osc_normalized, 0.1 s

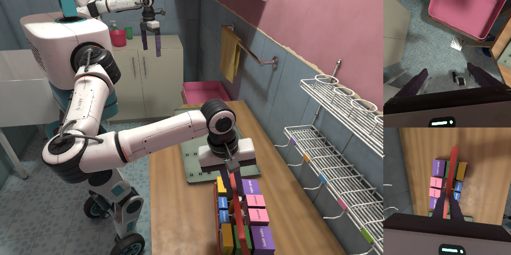R 191 -672 166, 20 -18 -96, -72 64 -27, 15. L 520 257 226, 0 0 -100, 0 -100 0, 128. Base. Camera -160 -888 687, 52 60 -61, 76 -65 2

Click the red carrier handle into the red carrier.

[0.034, -0.030, -0.002, 0.058, 0.066, 0.002, 0.87, 0.000, 0.000, 0.000, 0.000, 0.000, 0.000, -1.00, 0.000, 0.000, 0.000]
